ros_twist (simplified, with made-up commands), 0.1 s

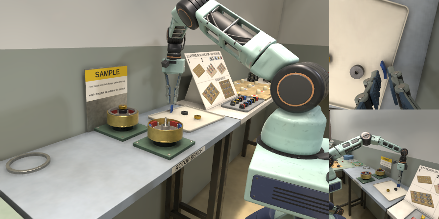R 520 -380 69, -1 1 -100, 97 24 -1, 17. Base. Camera 61 640 358, 42 -86 -29, -89 -45 4

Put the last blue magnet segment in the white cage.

twist: {linear: {x: 0.001, y: -0.003, z: -0.005}, angular: {x: -0.04, y: -0.01, z: 0.03}}
gripper: {position: 0.017}
cmd_vel: {linear: {x: 0.000, y: 0.000}, angular: {z: 0.00}}
